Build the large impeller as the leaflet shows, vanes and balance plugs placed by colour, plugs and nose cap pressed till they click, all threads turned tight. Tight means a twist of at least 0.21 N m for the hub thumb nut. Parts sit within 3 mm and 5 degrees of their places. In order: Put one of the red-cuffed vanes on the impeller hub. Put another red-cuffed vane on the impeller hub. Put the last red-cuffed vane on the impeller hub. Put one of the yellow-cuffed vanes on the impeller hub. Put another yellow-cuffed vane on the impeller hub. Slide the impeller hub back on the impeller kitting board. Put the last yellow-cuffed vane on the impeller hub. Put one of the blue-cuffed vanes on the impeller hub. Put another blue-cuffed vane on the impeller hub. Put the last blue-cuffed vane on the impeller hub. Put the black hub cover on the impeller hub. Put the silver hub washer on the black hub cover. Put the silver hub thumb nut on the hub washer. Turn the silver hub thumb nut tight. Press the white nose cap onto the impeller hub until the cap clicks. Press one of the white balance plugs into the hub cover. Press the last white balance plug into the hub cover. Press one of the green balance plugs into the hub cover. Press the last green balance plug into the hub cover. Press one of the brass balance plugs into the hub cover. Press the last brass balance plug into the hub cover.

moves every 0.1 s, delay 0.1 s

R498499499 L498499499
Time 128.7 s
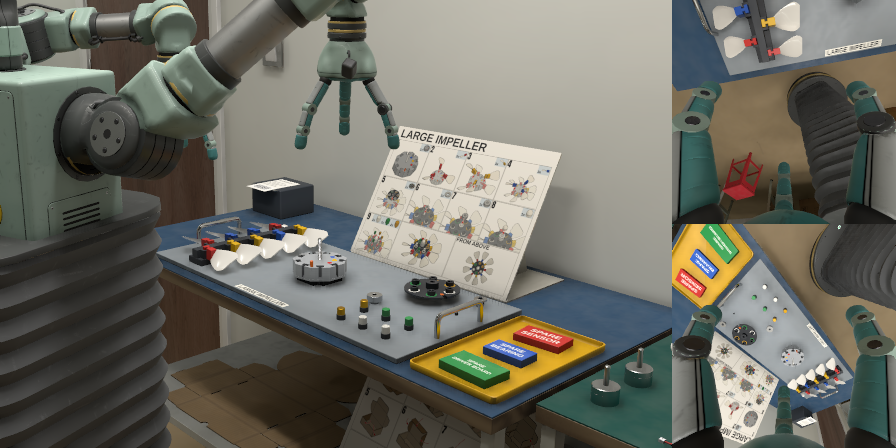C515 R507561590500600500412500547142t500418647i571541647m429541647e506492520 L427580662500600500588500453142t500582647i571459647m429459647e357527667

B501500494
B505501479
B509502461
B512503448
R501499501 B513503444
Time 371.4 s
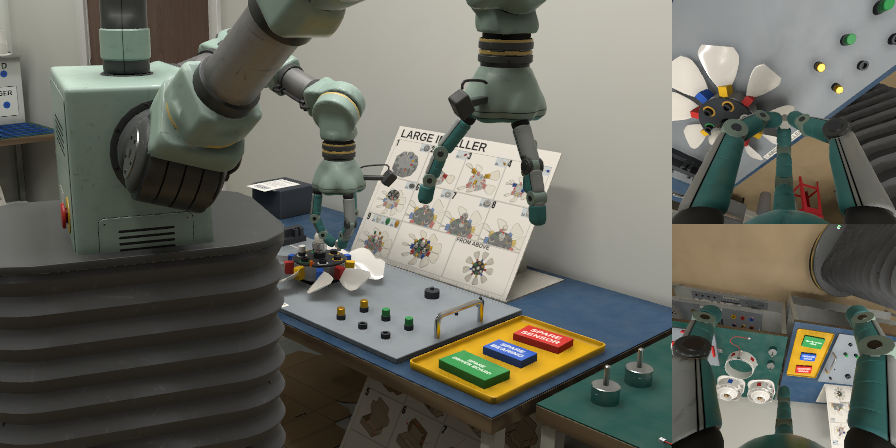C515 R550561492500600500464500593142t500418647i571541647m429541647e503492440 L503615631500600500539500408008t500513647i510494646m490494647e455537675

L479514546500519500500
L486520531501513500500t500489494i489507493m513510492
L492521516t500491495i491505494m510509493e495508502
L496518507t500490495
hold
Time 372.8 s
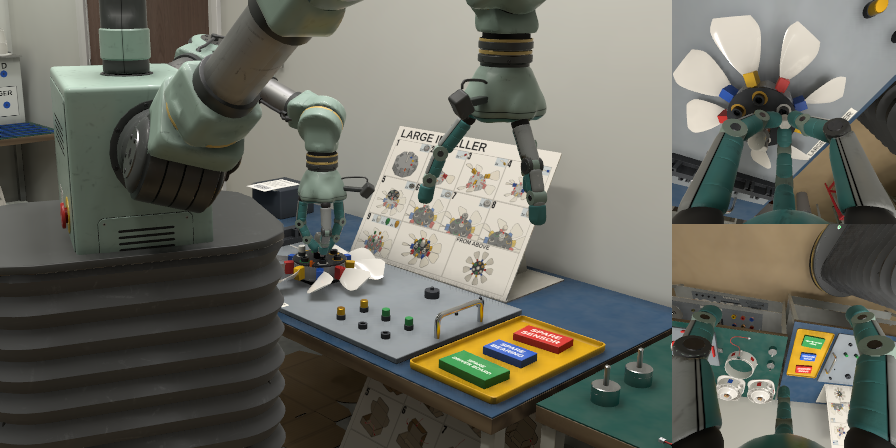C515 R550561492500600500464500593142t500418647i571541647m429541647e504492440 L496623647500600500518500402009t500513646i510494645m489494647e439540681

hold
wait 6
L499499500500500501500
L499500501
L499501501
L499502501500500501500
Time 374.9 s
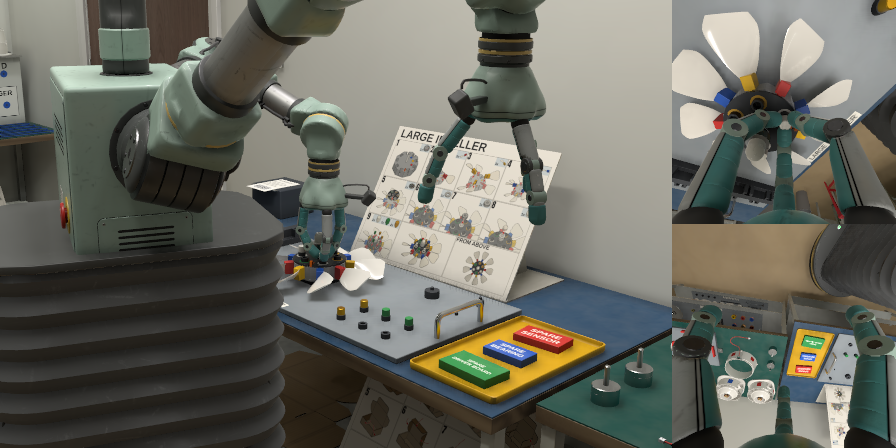C515 R550561492500600500464500593142t500418647i571541647m429541647e504492440 L497627647499600500518500402009t500513646i510495646m489494646e441542681

L498512502t499486493i487508492m515512491
L498510501t500487494i486508492m517509490
L498505501i486508492
L498499501
L498496501
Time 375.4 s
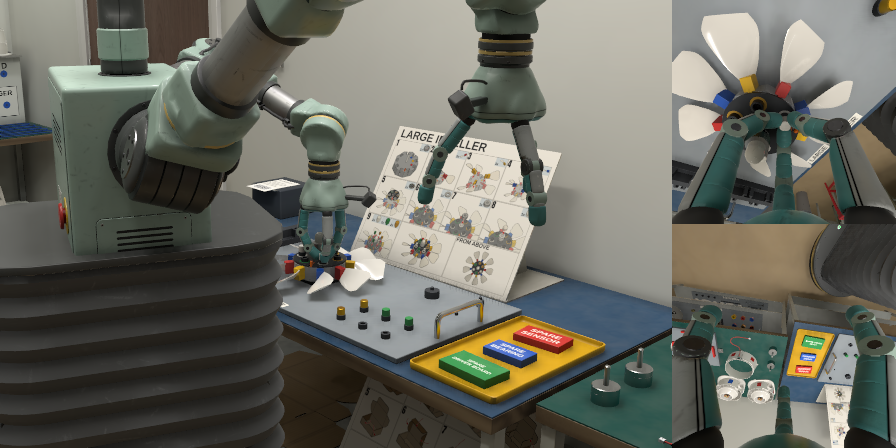C515 R550561492500600500464500593142t500418647i571541647m429541647e504492440 L497627647499600500518500402008t500513646i509495645m490494646e441543680

L498494500
hold
hold
hold
hold
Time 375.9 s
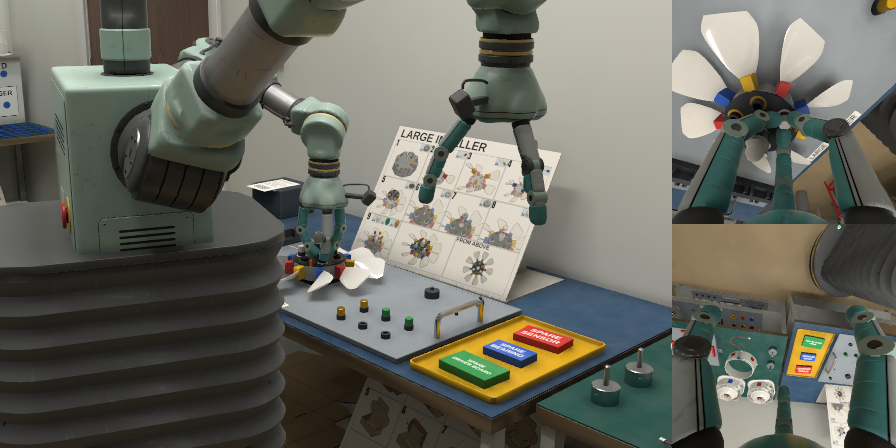C515 R550561493500600500464500593142t500418647i571541647m429541647e504492440 L497627647498600500518500402008t500513646i510494646m490493646e441542681

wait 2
Lt500494497i492505495m509506495
L499499499t500501500i499500500m501500500
Lt500501500i501499500m499499500
Lt500502500i502499500m498499500
L499499500t500503499i503498499m497498499
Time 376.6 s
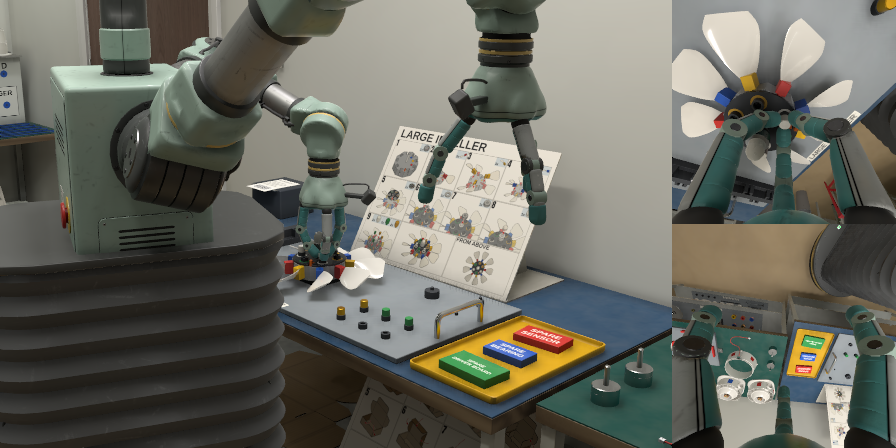C515 R550561492500600500464500593142t500418647i571541647m429541647e504492440 L497627647499600500518500402012t500515647i511493647m488493647e441542681

L499497500t500507500i507496500m493496500
L500487499t500507500
L502477495500499500500i505497501m495498500
L512475478500495500500
L524479458500490499500
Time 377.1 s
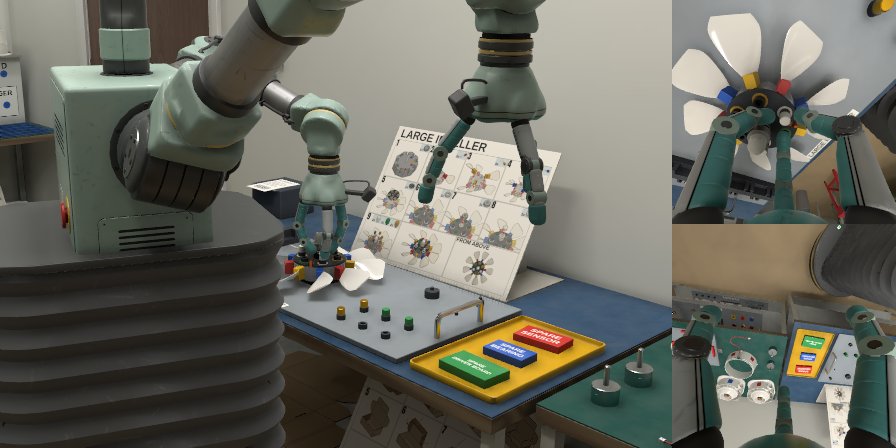C515 R550561493500600500464500593142t500418647i571541647m429541647e504492440 L497624647498600500519500402027t500522647i518489646m482489647e441541680

L535488440500486500500i501500500
L543494429500483499500e572498468
L546498424500482499500e577501460
L545500423500482499500
L541507428500483499500
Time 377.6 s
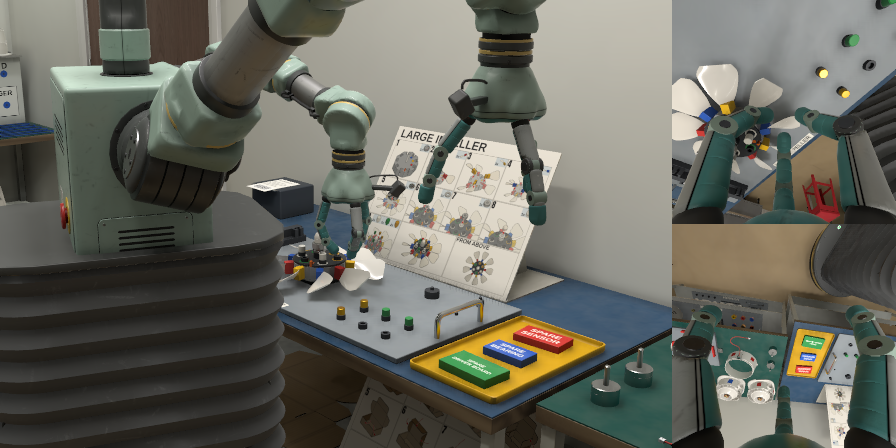C515 R550561492500600500464500593142t500418647i571541647m429541647e504492440 L510619626499600500535501406029t500523647i519489647m481489647e462538672

L535516436500485499500
L525527453499489499500
L516533471499493499500
L508531486
L502524495
